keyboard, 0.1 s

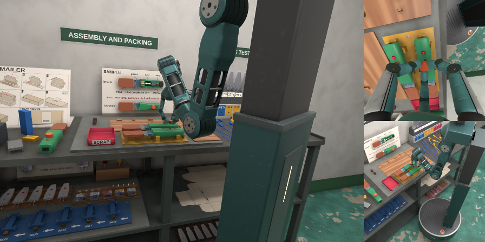R -27 254 913, 0 100 1, -37 1 -93, 16, tips 0 -17 152, 14 8 151, -13 7 151. Base. Camera 357, 2 27 96, 100 -8 0

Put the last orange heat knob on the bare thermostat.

> f2 x15
